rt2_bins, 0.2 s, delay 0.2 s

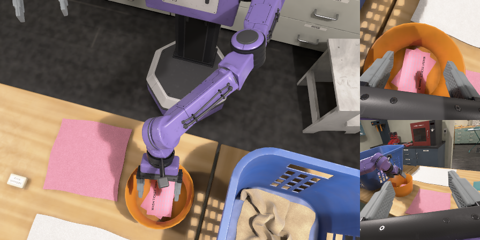R 444 -301 1239, 88 47 -7, 48 -88 6, 94. L 773 84 1012, 60 10 -79, 18 -98 1, 88. Camera 824 152 1884, -30 -7 -95, -27 96 1

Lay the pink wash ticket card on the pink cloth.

0 128 128 128 128 128 128 0 130 128 104 127 128 126 16
